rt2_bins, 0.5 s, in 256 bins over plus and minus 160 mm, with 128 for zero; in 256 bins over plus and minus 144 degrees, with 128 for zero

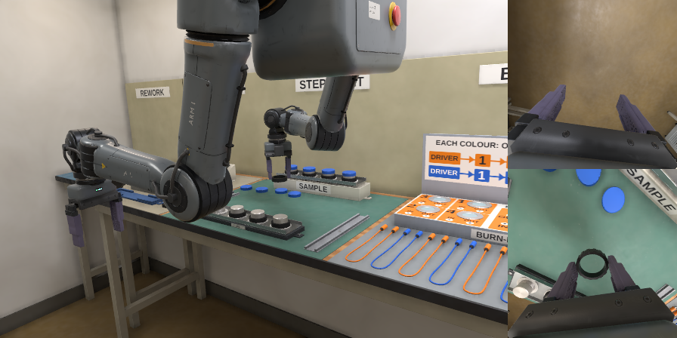R 452 -510 115, 0 0 -100, -78 -63 0, 57. L 500 199 132, 0 0 -100, 0 100 0, 94. Base. Camera -315 687 450, 58 -79 -21, -81 -58 -6

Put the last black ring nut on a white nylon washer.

0 184 221 117 128 128 161 118 128 128 128 128 128 128 0 128 128 128
